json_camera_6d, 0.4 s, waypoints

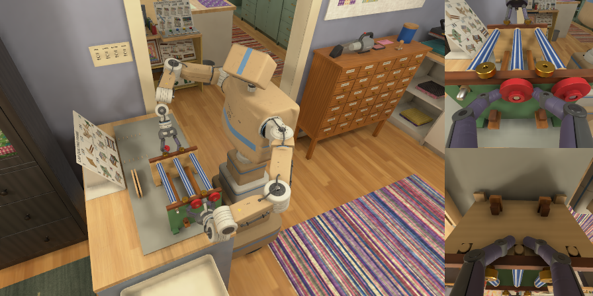R -254 35 1351, 17 94 29, 91 -27 32, 11, tips 0 -14 145, 0 14 146. L -105 243 1128, -39 -22 89, 90 -29 32, 45, tips 0 28 144, 0 -34 145. Base. Camera 1116, 3 -73 -69
{"right": {"position": [-0.254, 0.035, 1.351], "rotation": [-0.380, -0.208, 0.901, 0.908, -0.268, 0.321], "gripper": 0.011, "thumb": [0.000, -0.014, 0.145], "index": [0.000, 0.014, 0.146]}, "left": {"position": [-0.105, 0.243, 1.128], "rotation": [-0.193, -0.931, -0.310, 0.900, -0.294, 0.323], "gripper": 0.045, "thumb": [0.000, 0.028, 0.144], "index": [0.000, -0.034, 0.145]}, "base": [0.000, 0.000, 0.000]}

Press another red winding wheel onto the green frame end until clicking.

{"right": {"position": [-0.253, 0.034, 1.351], "rotation": [-0.385, -0.181, 0.905, 0.904, -0.274, 0.330], "gripper": 0.013, "thumb": [0.000, -0.017, 0.146], "index": [0.000, 0.013, 0.147]}, "left": {"position": [-0.104, 0.245, 1.126], "rotation": [-0.186, -0.930, -0.316, 0.904, -0.288, 0.317], "gripper": 0.030, "thumb": [0.000, -0.002, 0.133], "index": [0.000, 0.011, 0.127]}, "base": [0.000, 0.000, 0.001]}
